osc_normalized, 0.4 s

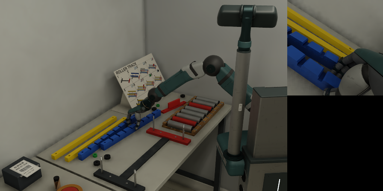R 354 606 28, -14 12 -98, 66 75 0, 27, tips 15 26 124, 24 68 125, 6 68 125. Base. Camera -1287 598 955, 91 -3 -41, -4 -100 -2

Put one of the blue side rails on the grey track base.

[-0.001, 0.004, -0.038, 0.000, 0.000, 0.000, 0.55, -0.002, 0.039, 0.001, 0.000, -0.039, 0.000, 0.000, -0.034, -0.002, 0.000, 0.000, 0.000]
